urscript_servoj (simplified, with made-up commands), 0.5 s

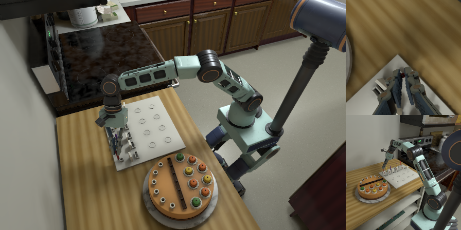R joints -4 40 -21 65 36 74 99, 676 16 960, 19 33 -92, 87 -49 0, 8. Torso joints 228. Base. Camera 672 581 1759, -27 -61 -75, -92 39 1
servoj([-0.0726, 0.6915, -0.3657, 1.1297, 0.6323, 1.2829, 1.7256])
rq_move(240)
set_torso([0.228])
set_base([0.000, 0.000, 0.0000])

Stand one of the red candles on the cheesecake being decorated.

servoj([-0.1677, 0.5877, -0.3744, 1.0914, 0.5810, 1.3759, 1.8658])
rq_move(245)
